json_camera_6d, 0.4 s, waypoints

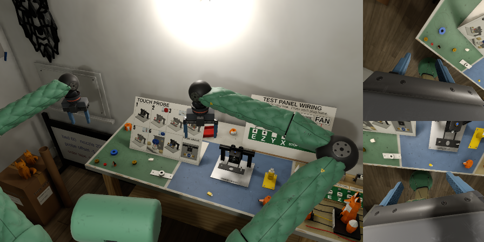R 81 57 1183, 5 80 59, 100 0 -8, 110. L -491 0 1368, 5 80 59, 100 -5 -1, 64. Base. Camera 1078, -5 -80 -60
{"right": {"position": [0.081, 0.057, 1.183], "rotation": [0.066, -0.596, 0.801, 0.997, 0.000, -0.082], "gripper": 0.110}, "left": {"position": [-0.491, 0.000, 1.368], "rotation": [-0.022, -0.594, 0.804, 0.999, -0.051, -0.011], "gripper": 0.064}, "base": [0.000, 0.000, 0.000]}

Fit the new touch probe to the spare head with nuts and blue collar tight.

{"right": {"position": [0.081, 0.057, 1.183], "rotation": [0.066, -0.596, 0.800, 0.997, 0.000, -0.082], "gripper": 0.110}, "left": {"position": [-0.443, 0.100, 1.426], "rotation": [-0.449, -0.517, 0.729, 0.892, -0.302, 0.336], "gripper": 0.034}, "base": [0.000, 0.000, 0.000]}
